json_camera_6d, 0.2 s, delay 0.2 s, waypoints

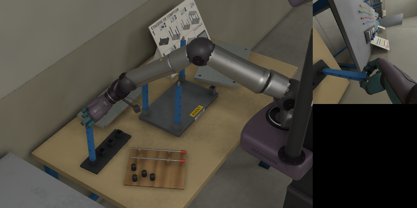R -267 69 1982, -54 40 74, -51 55 -66, 14, tips 18 37 122, 23 67 124, 3 66 123, -9 40 66, -21 39 60. Base. Camera 1564, 0 -77 -63
{"arm": {"position": [-0.267, 0.069, 1.982], "rotation": [0.668, 0.738, 0.095, -0.509, 0.547, -0.665], "gripper": 0.014, "thumb": [0.018, 0.037, 0.122], "index": [0.023, 0.067, 0.124], "middle": [0.003, 0.066, 0.123], "ring": [-0.009, 0.040, 0.066], "little": [-0.021, 0.039, 0.060]}, "base": [0.000, 0.000, 0.000]}

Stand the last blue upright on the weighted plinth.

{"arm": {"position": [-0.267, 0.061, 1.976], "rotation": [0.663, 0.743, 0.093, -0.513, 0.542, -0.666], "gripper": 0.000, "thumb": [0.019, 0.057, 0.113], "index": [0.022, 0.057, 0.121], "middle": [0.004, 0.057, 0.119], "ring": [-0.010, 0.040, 0.066], "little": [-0.021, 0.039, 0.060]}, "base": [0.000, 0.000, 0.000]}
